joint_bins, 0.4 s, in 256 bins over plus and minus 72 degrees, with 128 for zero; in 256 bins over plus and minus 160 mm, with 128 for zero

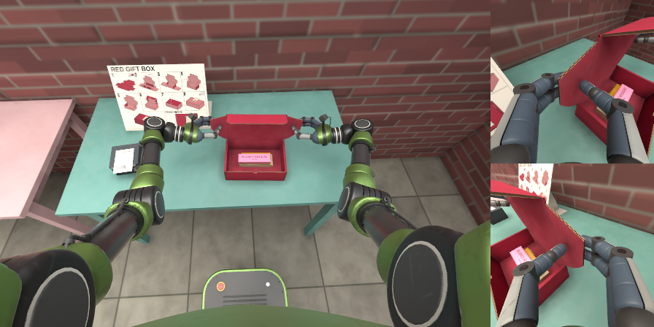R joints 23 30 50 71 -106 -2, 690 -239 181, 66 67 -34, 71 -71 0, 18, tips 0 -17 145, 12 18 147, -12 18 147. L joints 9 30 50 73 -98 0, 708 95 181, 59 -73 -34, -78 -63 0, 18, tips 0 19 145, 12 -16 147, -12 -16 147. Torso joints 736. Base. Camera 102 -3 905, 50 -2 -87, -4 -100 0

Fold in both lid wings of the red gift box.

128 124 136 127 126 133 8 128 133 128 128 124 128 128 123 128 128 124 136 127 127 134 11 128 124 128 128 132 128 128 132 128 128 128 128 128
